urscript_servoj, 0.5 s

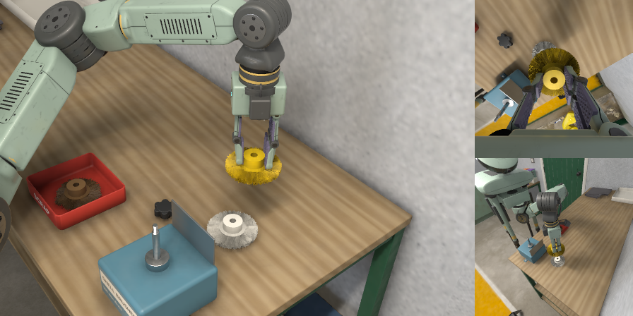R joints -48 117 73 93 62 103 -120, 699 -47 1039, 1 0 -100, 92 -39 1, 36. Torso joints 592. Base. Camera 312 -716 1610, 37 70 -60, 90 -44 4
servoj([-0.8292, 2.0440, 1.2750, 1.6244, 1.0797, 1.8035, -2.0977])
rq_move(179)
set_torso([0.592])
set_base([0.000, 0.000, 0.0000])

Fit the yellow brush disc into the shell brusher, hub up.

servoj([-0.9180, 2.0487, 1.0584, 1.9413, 0.9238, 1.8134, -2.4043])
rq_move(187)
